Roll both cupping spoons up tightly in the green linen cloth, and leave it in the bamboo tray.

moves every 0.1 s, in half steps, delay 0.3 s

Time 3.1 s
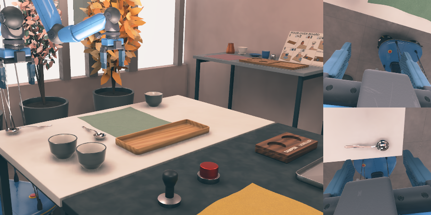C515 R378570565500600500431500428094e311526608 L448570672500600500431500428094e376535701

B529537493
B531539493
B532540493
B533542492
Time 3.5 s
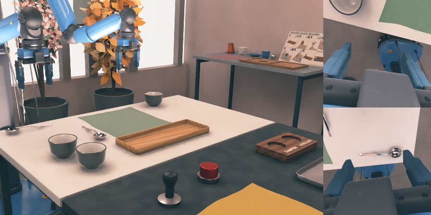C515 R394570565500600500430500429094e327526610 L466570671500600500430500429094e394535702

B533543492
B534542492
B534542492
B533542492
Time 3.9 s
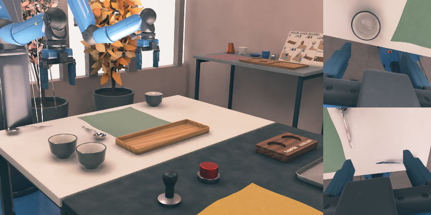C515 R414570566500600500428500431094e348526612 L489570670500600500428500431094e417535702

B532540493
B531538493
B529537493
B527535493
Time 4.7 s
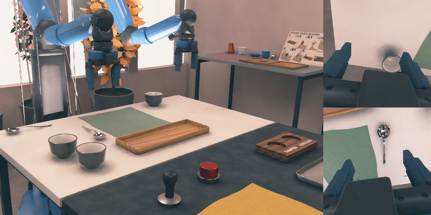C515 R453570566500600500425500434094e390526615 L533570666500600500425500434094e463535702

B514517497
B510513497
B507509498
hold
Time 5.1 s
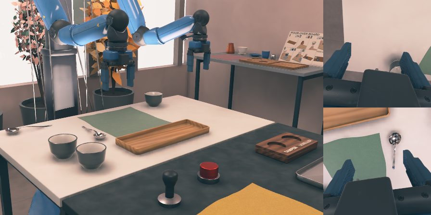C515 R464570566500600500424500435094e403526616 L545570665500600500424500435094e478535701

hold
hold
hold
hold
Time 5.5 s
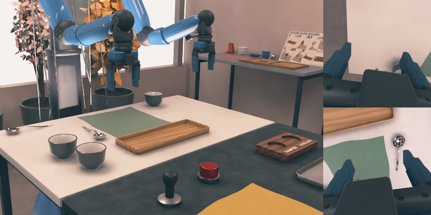C515 R469570565500600500424500435094e408526616 L550570664500600500424500435094e483535701

hold
R499504502500500500488 L498504494500506500487
R479528506500502500500 L479516468500534500500
R459554511500504500475 L455528439500562500472
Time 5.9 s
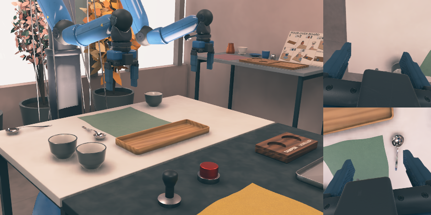C515 R468570565500600500424500435094e408526616 L549570664500600500424500435094e483535701

R448568514500506500500 L442534422500578500500
R441572513500506500476 L439536417500584500463
R444574515500504500500 L441540418500584500500
R446574516500504500487 L446540419498584501477
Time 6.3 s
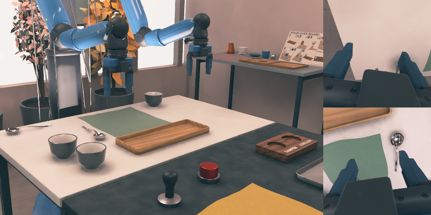C515 R464576567500600500423500437080e404530618 L545574657500600500410500457088e480536699

R446574516500506500500 L446540419498584501500
R446574516500506500489 L446538419498584501487
R450568515500504500500 L446536421500580500500
R456558512500504500500 L451530430500570500500
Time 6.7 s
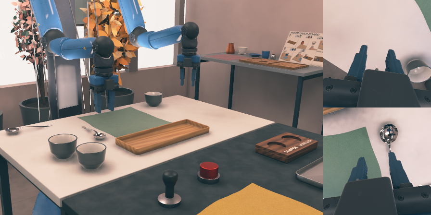C515 R450595570500600500420500440043e393536625 L530583636500600500404500529037e475536694

R472534505 L471518460498542501500
R492510502 L493504487
R501500502498500501500
hold
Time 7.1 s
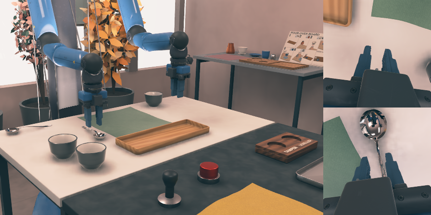C515 R439609573500600501418500443032e385540630 L519591621500600501434499575024e473534686

hold
R500498500 L500500500500500500500
hold
hold
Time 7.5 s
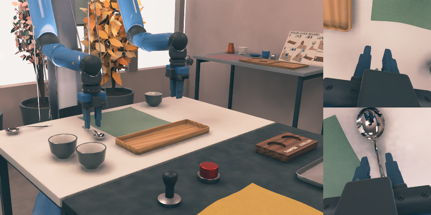C515 R439610574500600500418500443032e385540631 L519591620500600500436500577024e473534686

R500498500
hold
hold
hold
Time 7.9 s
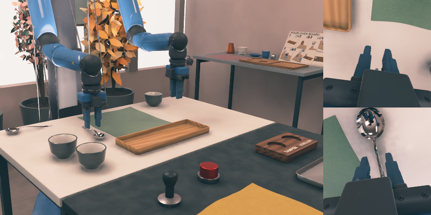C515 R439610573500600500418500443032e385540631 L518591620500600500436500577024e473534686

R497510503
R493522506
R495526505
R499524502
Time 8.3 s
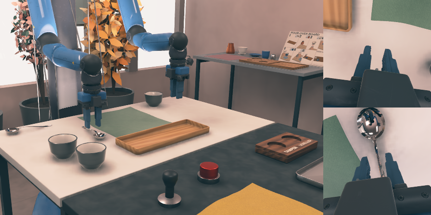C515 R439610574500600500418500443032e385540631 L519591620500600500436500577024e473534685

hold
R500502500
R500500500
R500500500500498500468
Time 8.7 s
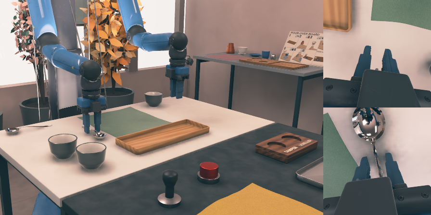C515 R438615574500600500418500443032e384540631 L519591620500600500436500577024e473534686

hold
hold
hold
hold
hold
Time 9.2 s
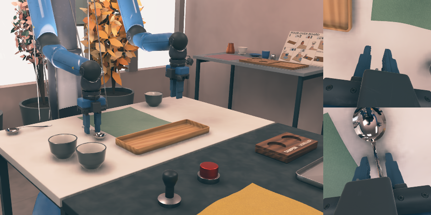C515 R438615574500600500418500442029e385540631 L519591620500600500436500577024e473534686

hold
hold
R501464502500502500500
R506432507500508500500
R524436527500530500500
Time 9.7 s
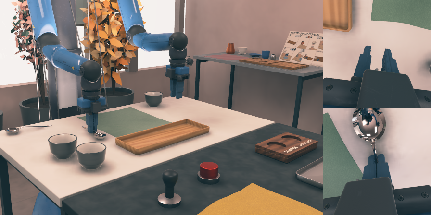C515 R438615574500600500418500442006e385540631 L519591620500600500436500577024e473534686

R541458547500556500500
R556480562500574500500
R564494570502584499500
R567498573502590499500
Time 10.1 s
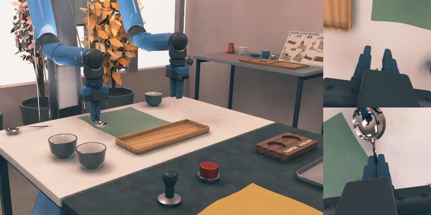C515 R442604578500600499410500457006e384541633 L519591620500600500436500577024e473534685

R567500573500590500500
R565502574499590498500
R564502572499588498500
R553514559501572498500
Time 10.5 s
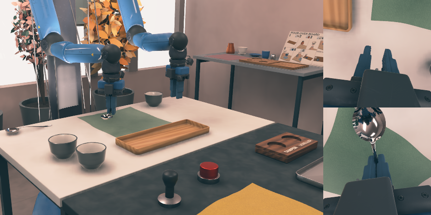C515 R456602594499600500402499521006e388540636 L519591620500600500436500577024e473534685

R535536538502548499500
R518534520500526500500
R506514507499510498500
R500502500
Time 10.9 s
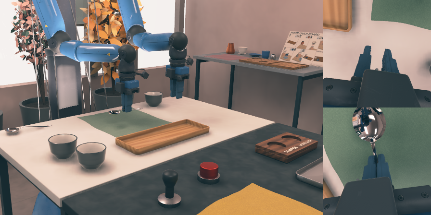C515 R469605608500600500430500571006e395539638 L519591620500600500436500577024e473534685

L498498501
hold
R502508499
R506522500
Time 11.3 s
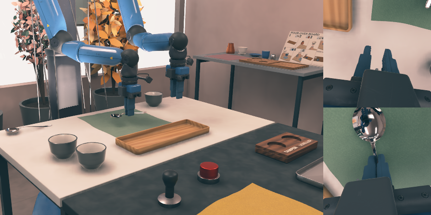C515 R471608609500600500436500577006e397538638 L519591620500600500436500577024e473534686

R506528500
R502526499500500500518
R500516500
hold
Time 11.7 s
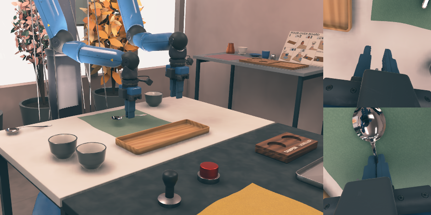C515 R471612610500600500436500577006e398538638 L519591620500600500436500577024e473534686

hold
R498500501
hold
hold
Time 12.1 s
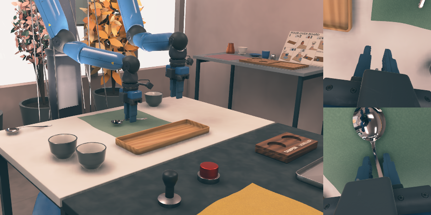C515 R472615609500600500436500577024e399537637 L519591620500600500436500577024e473534686

R500494500
R498466501500498500500
R491440498500492500500
R468444490500472500500
R445462481500448500500
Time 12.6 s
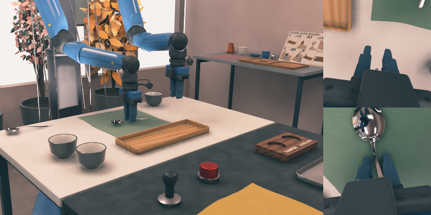C515 R471614609500600500436500577024e399537638 L519591620500600500436500577024e473534686

R423480475501428502500
R409492470501414502500
R405500469500408500500
R405502469500406500500
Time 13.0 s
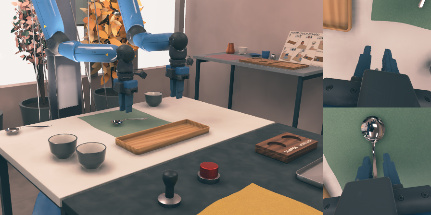C515 R465603607501600500421500561024e391540639 L519591620500600500436500577024e473534686

R407500469498408501500
R409500468498410501500
R409500468499410502500
R407500470499410502503
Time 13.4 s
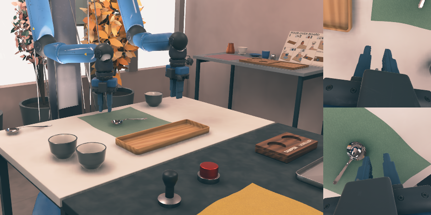C515 R444602600500600501400500496024e377543643 L518591620500600500436500577024e473534686

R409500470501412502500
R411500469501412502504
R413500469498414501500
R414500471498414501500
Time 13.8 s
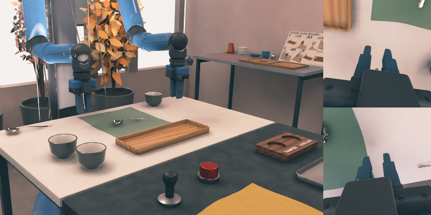C515 R424602594500600500426500433024e367544650 L519591620500600500436500577024e473534686

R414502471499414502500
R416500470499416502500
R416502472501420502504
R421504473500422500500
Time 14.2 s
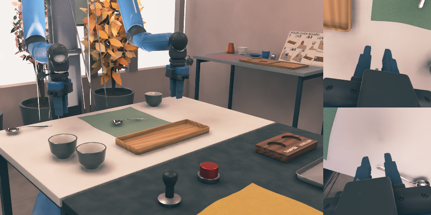C515 R404602587501600500483500401028e363544656 L519591620500600500436500577024e473534686

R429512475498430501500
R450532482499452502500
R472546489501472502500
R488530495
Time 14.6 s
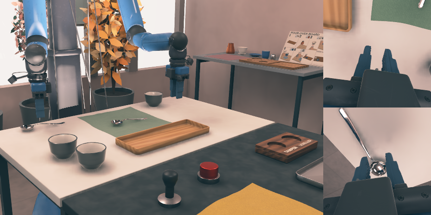C515 R386603581501600500544500410032e364543658 L519591620500600500436500577024e473534686

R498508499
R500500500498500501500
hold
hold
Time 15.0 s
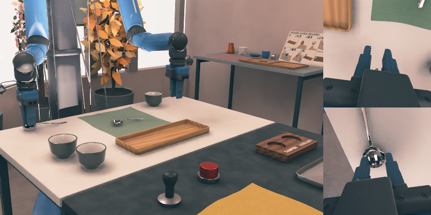C515 R378610579500600500565500424032e365544657 L519591620500600500436500577024e473534686

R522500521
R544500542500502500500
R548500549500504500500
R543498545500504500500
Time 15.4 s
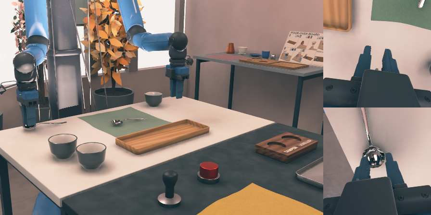C515 R378610579500600500565500424032e365544657 L519591620500600500436500577024e473534686

R526498526
hold
hold
hold
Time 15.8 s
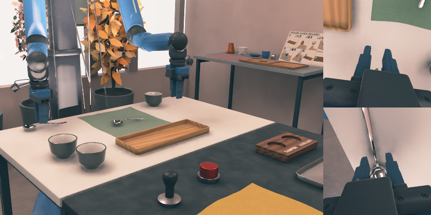C515 R388610588500600499563500423032e362543664 L519591620500600500436500577024e473534686

hold
hold
R501510504
R503522503500498500500
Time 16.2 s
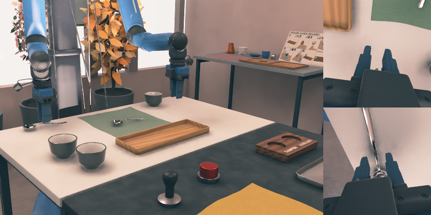C515 R389610589500600500563500422032e361543664 L519591620500600500436500577024e473534686

R502524501
R500522500
hold
hold
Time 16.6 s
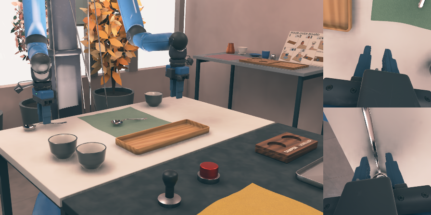C515 R389612590500600500564500423032e361543664 L519591620500600500436500577024e473534686

R500500500
R501500502500500500468
hold
hold
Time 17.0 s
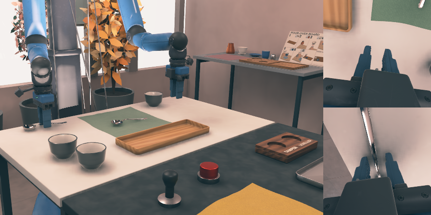C515 R389615590500600500564500423032e361543663 L519591620500600500436500577024e473534686

hold
hold
hold
hold
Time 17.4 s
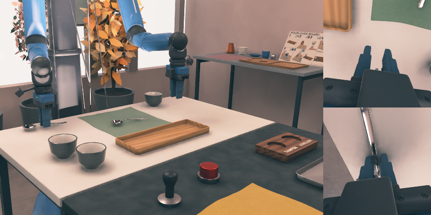C515 R389615590500600500564500423009e361543664 L519591620500600500436500577024e473534686

hold
R502464499
R509432502
R534440510
R562462517
R588482520
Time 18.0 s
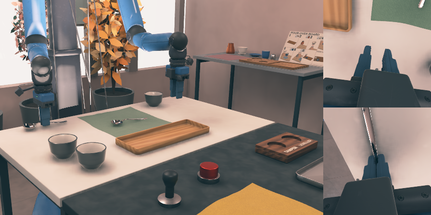C515 R390612590500600500564500423006e361543664 L519591620500600500436500577024e473534686

R604498525
R608504527
R610504527
R610504527
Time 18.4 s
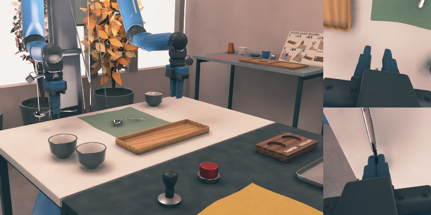C515 R399603592500600499564500423006e360543661 L518591620500600500436500577024e473534686

R611504529
R609504529
R610504527
R610504527
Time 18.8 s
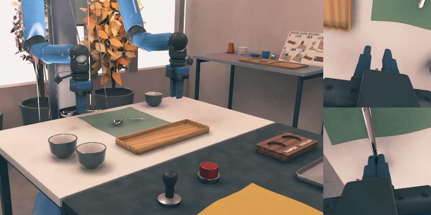C515 R427604598499600499564500423006e366544651 L519591620500600500436500577024e473534686

R610504527
R606504526
R595502525
R558500516
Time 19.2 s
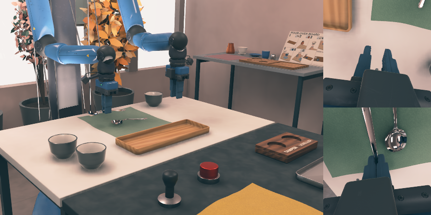C515 R451605605499600500564500423006e381542642 L519591620500600500436500577024e473534686

hold
R500498500
R498498499
hold
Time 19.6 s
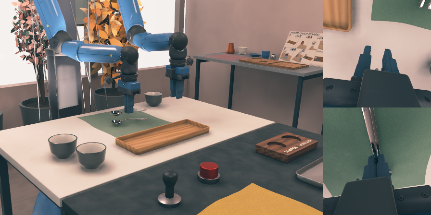C515 R470606609499600500564500423006e396538638 L519591620500600500436500577024e473534686

hold
R502502499
hold
hold
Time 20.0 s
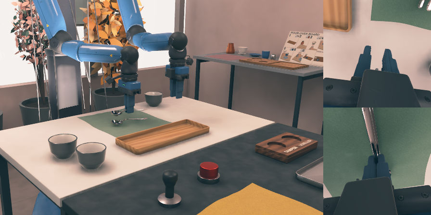C515 R470605609500600500564500423006e396538638 L518591620500600500436500577024e473534686

hold
R498514499
R498528499500498500500
R500528500
